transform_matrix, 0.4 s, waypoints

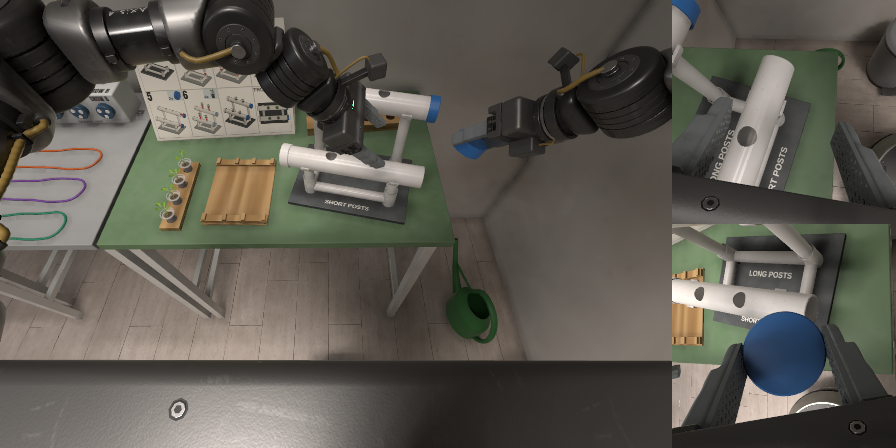R 518 -239 287, 47 42 -77, 20 -91 -37, 56. L 533 -75 271, 15 -64 -75, -96 7 -26, 74. Base. Head 0 59. Camera 118 0 663, 52 0 -85, 0 -100 0
right matrix: 0.858 0.201 0.472 0.518 -0.021 -0.905 0.424 -0.239 0.513 -0.374 -0.773 0.287; gripper: 0.056
left matrix: -0.215 -0.964 0.155 0.533 -0.764 0.067 -0.642 -0.075 0.609 -0.256 -0.751 0.271; gripper: 0.074
base: 0.000 0.000 0.000
head: 0.001 1.023

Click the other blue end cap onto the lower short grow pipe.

right matrix: 0.882 -0.115 0.456 0.528 -0.381 -0.744 0.549 -0.243 0.276 -0.658 -0.700 0.240; gripper: 0.046
left matrix: -0.467 -0.858 0.215 0.570 -0.672 0.186 -0.717 -0.023 0.575 -0.479 -0.663 0.195
